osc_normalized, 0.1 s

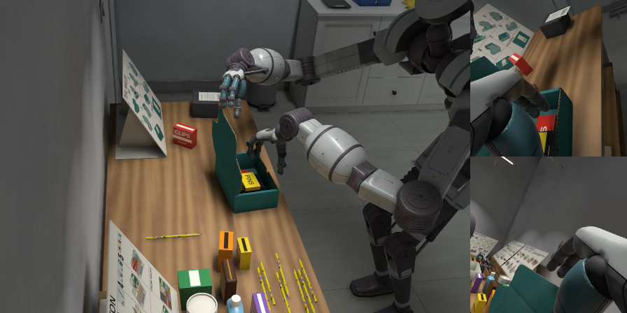R 789 -64 289, 21 72 -66, 44 54 72, 86, tips 21 5 153, 30 111 155, 5 111 155. L 668 5 104, 0 0 -100, -49 87 0, 100, tips 21 2 153, 30 -118 155, 6 -118 155. Base. Camera 1209 1432 1147, -23 -79 -56, -97 24 7

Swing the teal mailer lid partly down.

[0.069, 0.029, -0.030, 0.000, 0.000, 0.000, -0.45, 0.000, 0.000, 0.000, 0.000, 0.000, 0.000, 0.000, 0.000, 0.000, 0.000, 0.000, 0.000, 0.000, 0.000, 0.000, -0.68, 0.000, 0.000, 0.000, 0.000, 0.000, 0.000, 0.000, 0.000, 0.000, 0.000, 0.000, 0.000]
